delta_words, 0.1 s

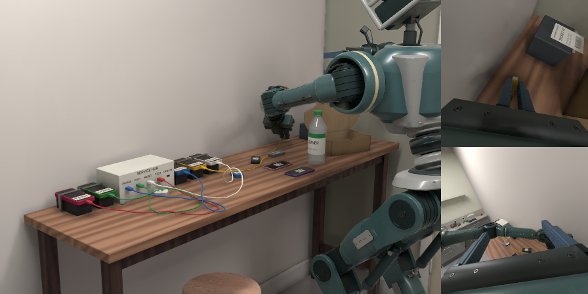R 403 228 2175, -97 7 -22, -22 5 97, 110. L 256 563 2361, 33 71 62, 89 -2 -45, 13. Base. Camera 599, 0 25 97, 100 0 0

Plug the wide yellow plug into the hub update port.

R right 0 L left 13 up 38 near 17 ccw 4 close 13 B500500500
